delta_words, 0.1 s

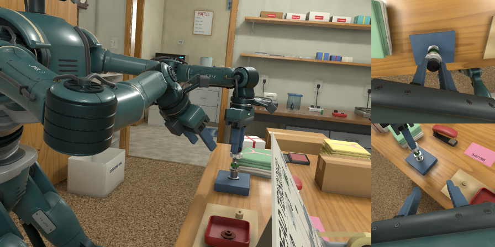R 58 205 824, 53 71 46, 64 1 -77, 56. L 175 257 995, 0 100 1, -50 1 -86, 25. Base. Camera 380, 2 19 98, 100 -9 0

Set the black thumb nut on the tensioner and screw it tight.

R right 0 L right 2 near 1 tipaway 0 open 15 B500500500
